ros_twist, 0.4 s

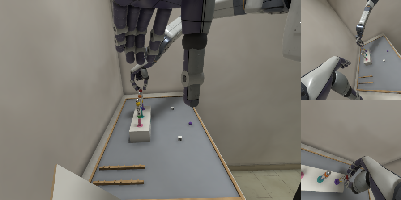R 560 -336 185, -1 0 -100, 94 -34 -1, 21, tips 15 29 124, 24 64 125, 6 65 125, -10 40 64, -21 39 57. L 479 151 364, 11 -23 -97, -40 88 -26, 96, tips 15 12 123, 21 -106 124, 4 -106 125, -13 -107 122, -28 -104 102. Base. Camera 493 349 408, 3 -92 -39, -100 -1 -7

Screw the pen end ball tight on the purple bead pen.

right_twist: {linear: {x: -0.004, y: -0.002, z: 0.000}, angular: {x: 0.01, y: -0.01, z: 1.38}}
right_gripper: {position: 0.020}
right_thumb: {thumb_x: 0.000, thumb_y: 0.000, thumb_z: 0.000}
right_index: {index_x: 0.000, index_y: 0.000, index_z: 0.000}
right_middle: {middle_x: 0.000, middle_y: 0.000, middle_z: 0.000}
right_ring: {ring_x: 0.000, ring_y: 0.000, ring_z: 0.003}
right_little: {little_x: -0.001, little_y: 0.002, little_z: 0.002}
left_twist: {linear: {x: 0.000, y: 0.000, z: 0.000}, angular: {x: 0.00, y: 0.00, z: 0.00}}
left_gripper: {position: 0.096}
left_thumb: {thumb_x: 0.000, thumb_y: 0.000, thumb_z: 0.000}
left_index: {index_x: 0.000, index_y: 0.000, index_z: 0.000}
left_middle: {middle_x: 0.000, middle_y: 0.000, middle_z: 0.000}
left_ring: {ring_x: 0.000, ring_y: 0.000, ring_z: 0.000}
left_little: {little_x: 0.000, little_y: 0.000, little_z: 0.000}
cmd_vel: {linear: {x: 0.000, y: 0.000}, angular: {z: 0.000}}
